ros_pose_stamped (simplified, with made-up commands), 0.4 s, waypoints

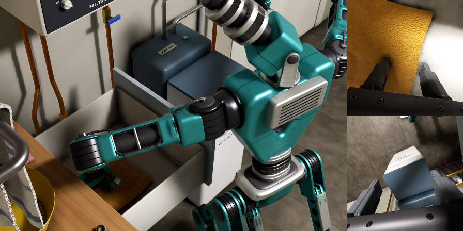R 380 -195 1018, 0 0 -100, 0 100 0, 94. L 322 441 647, 1 -4 -100, -26 96 -4, 58. Camera -669 788 2041, 59 -38 -71, -54 -84 0
right_pose: {position: {x: 0.3797, y: -0.1951, z: 1.0184}, orientation: {x: 0.000, y: 1.000, z: 0.000, w: 0.000}}
right_gripper: {position: 0.0940}
left_pose: {position: {x: 0.3224, y: 0.4408, z: 0.6467}, orientation: {x: -0.133, y: 0.991, z: -0.019, w: 0.003}}
left_gripper: {position: 0.0577}

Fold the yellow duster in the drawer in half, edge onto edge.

right_pose: {position: {x: 0.3801, y: -0.1948, z: 1.0181}, orientation: {x: 0.000, y: 1.000, z: 0.000, w: 0.000}}
left_pose: {position: {x: 0.3219, y: 0.4400, z: 0.6446}, orientation: {x: -0.133, y: 0.991, z: -0.020, w: 0.004}}
left_gripper: {position: 0.0547}
